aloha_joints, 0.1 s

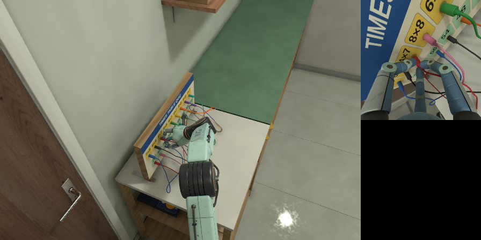R joints 66 37 79 68 59 76, 409 -530 184, 75 2 -66, -66 -1 -75, 8, tips 0 -19 147, 8 2 144, -9 3 145. Torso joints 193. Base. Camera -64 139 1198, 34 -59 -73, -89 -45 -6
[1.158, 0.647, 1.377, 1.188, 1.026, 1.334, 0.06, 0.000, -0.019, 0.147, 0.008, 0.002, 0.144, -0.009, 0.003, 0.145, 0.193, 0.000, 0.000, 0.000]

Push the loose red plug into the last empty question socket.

[1.137, 0.657, 1.348, 1.181, 1.015, 1.362, 0.00, 0.000, -0.020, 0.147, -0.007, -0.003, 0.135, 0.003, -0.001, 0.138, 0.193, 0.000, 0.000, 0.000]
